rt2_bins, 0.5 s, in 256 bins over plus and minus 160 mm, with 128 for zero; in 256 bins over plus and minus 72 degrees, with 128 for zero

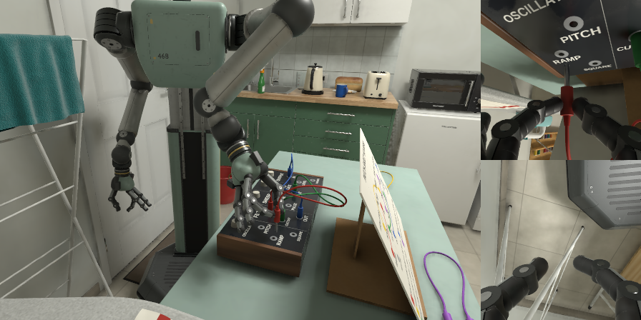R 88 -276 627, 13 -5 -99, 1 100 -5, 25, tips 0 -22 145, 23 102 129, 0 20 147, -23 102 129. L 597 289 928, 57 47 -67, -63 78 1, 8, tips 0 20 145, 23 -81 144, 0 -5 146, -23 -81 143. Base. Camera 1181 210 1281, -93 1 -36, 0 100 1

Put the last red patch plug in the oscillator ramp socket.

0 128 128 128 128 128 128 204 128 128 128 128 128 128 128 128 128 128 128 128 133 125 123 128 132 128 255 128 128 128 128 128 128 128 128 128 128 128 128 128 128 128
